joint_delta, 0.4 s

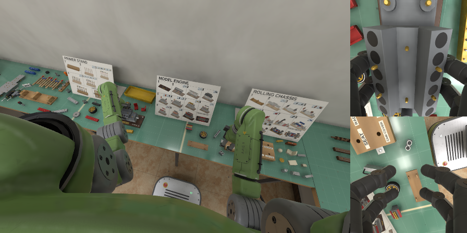R joints -2 -47 90 65 128 136 -34, 401 -188 191, 0 0 -100, -96 27 0, 32, tips 18 -24 146, 18 24 147, -18 23 147, -18 -23 147. L joints 38 11 42 36 36 -108 -4, 481 499 76, 3 0 -100, -100 1 -3, 52, tips 18 33 145, 18 -35 146, -18 -34 146, -18 32 145. Torso joints 814. Base. Camera 99 19 846, 50 13 -85, 26 -97 0

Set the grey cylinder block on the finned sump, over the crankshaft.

R500500500500500500500501t500500500i500500500m500500500r500500500 L500501499499499501499506t500503500i500496501m500496501r500503501 B500500500
